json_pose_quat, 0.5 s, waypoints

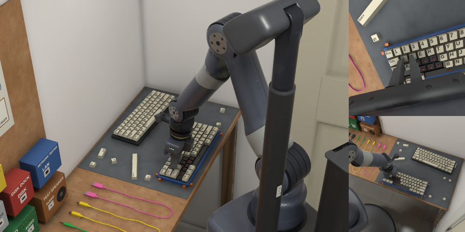R 428 98 45, 12 7 -99, 56 -83 0, 14. Base. Camera -745 835 1252, 68 -43 -59, -54 -84 -2
{"arm": {"position": [0.428, 0.098, 0.045], "rotation": [0.019, -0.954, -0.290, -0.067], "gripper": 0.014}, "base": [0.000, 0.000, 0.000]}

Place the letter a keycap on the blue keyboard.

{"arm": {"position": [0.428, 0.098, 0.042], "rotation": [0.019, -0.954, -0.290, -0.068], "gripper": 0.029}}
